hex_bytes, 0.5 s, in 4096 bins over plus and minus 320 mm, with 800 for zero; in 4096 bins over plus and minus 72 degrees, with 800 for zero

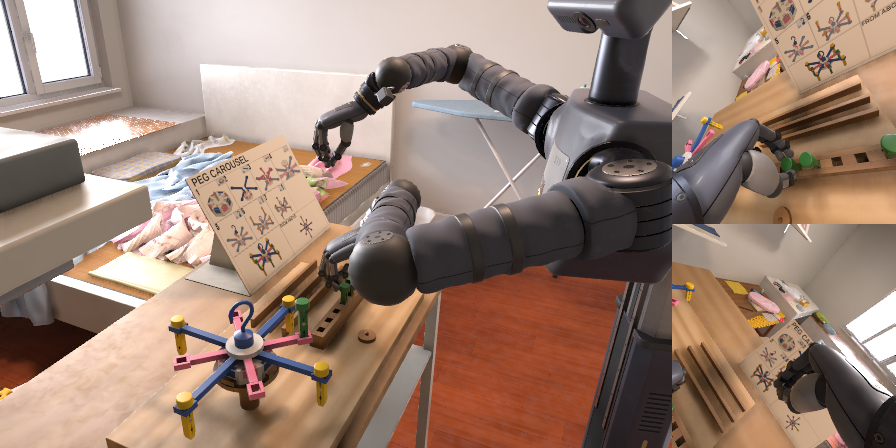R -15 340 1079, -14 99 1, -99 -14 2, 0, tips 12 43 123, 21 50 125, 4 51 126, -12 51 122, -27 53 109. L 16 548 917, 0 100 0, 100 0 -9, 18, tips 15 -28 124, 24 -59 125, 6 -63 125, -10 -40 66, -22 -39 60. Base. Camera 1486, 0 41 91, 100 0 0

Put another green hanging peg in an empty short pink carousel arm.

800800800800800800FFF8008008008008008008008008008008008008008008008017FF797800800800FF18037CF7F17FD81E7F880181A7F48018007DE8088027E0800800800
